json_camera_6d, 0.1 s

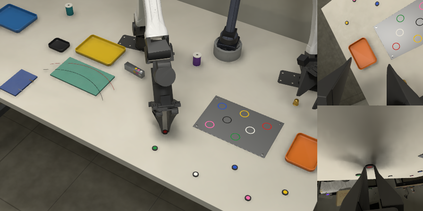R 19 72 1435, 10 99 13, 99 -12 11, 17. L 417 -19 1306, -27 87 40, -31 -48 82, 75. Camera 1103, -1 -69 -72
{"right": {"position": [0.019, 0.072, 1.435], "rotation": [-0.122, -0.112, 0.986, 0.987, -0.118, 0.109], "gripper": 0.017}, "left": {"position": [0.417, -0.019, 1.306], "rotation": [-0.911, -0.097, -0.400, -0.310, -0.477, 0.822], "gripper": 0.075}}

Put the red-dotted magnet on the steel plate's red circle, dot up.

{"right": {"position": [0.022, 0.071, 1.436], "rotation": [-0.125, -0.121, 0.985, 0.987, -0.120, 0.111], "gripper": 0.015}, "left": {"position": [0.417, -0.019, 1.306], "rotation": [-0.911, -0.097, -0.400, -0.310, -0.477, 0.822], "gripper": 0.075}}
